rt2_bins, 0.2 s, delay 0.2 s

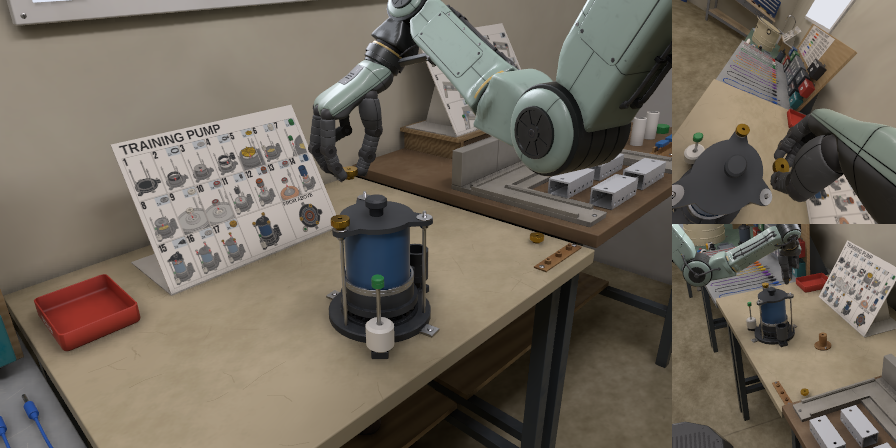R 603 46 245, 0 2 -100, 28 96 1, 18, tips 20 36 148, 31 73 150, 8 73 150, -13 52 68. Base. Camera -97 508 516, 78 -48 -40, -54 -84 -6

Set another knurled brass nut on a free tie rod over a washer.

0 129 122 119 129 127 135 248 128 128 128 128 128 128 128 128 128 128 128 128 128 128 128
